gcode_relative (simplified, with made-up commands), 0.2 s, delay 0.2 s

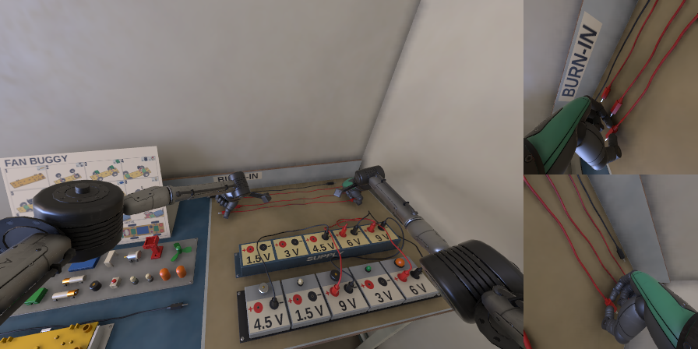R 686 -378 1, -3 -42 -91, 97 21 -13, 2, tips 17 33 106, 19 57 108, 6 43 74, -10 40 66, -21 39 59. L 621 139 1, -16 40 -90, -99 -10 13, 5, tips 18 -29 107, 19 -55 108, 6 -44 74, -10 -40 66, -22 -39 59. Base. Head 0 31. Camera 132 0 541, 80 0 -59, 0 -100 0

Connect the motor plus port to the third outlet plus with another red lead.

T1 G91 G1 X0.0 Y0.0 Z0.0 A0.0 B0.0 C0.0 S0.0
T1 M100 (thumb) -0.4 1.3 -0.5
T1 M100 (index) 0.5 -1.0 -0.1
T1 M100 (middle) 0.1 0.1 -2.8
T1 M100 (ring) 0.1 -0.1 -2.7
T1 M100 (little) -0.1 0.0 -1.6
T2 G91 G1 X0.0 Y0.0 Z0.0 A0.0 B0.0 C0.0 S0.0
T2 M100 (thumb) 0.5 -3.0 -1.1
T2 M100 (index) 1.2 3.7 -2.1
T2 M100 (middle) 0.0 0.1 -2.5
T2 M100 (ring) 0.1 0.1 -1.9
T2 M100 (little) 0.4 -0.1 -2.3
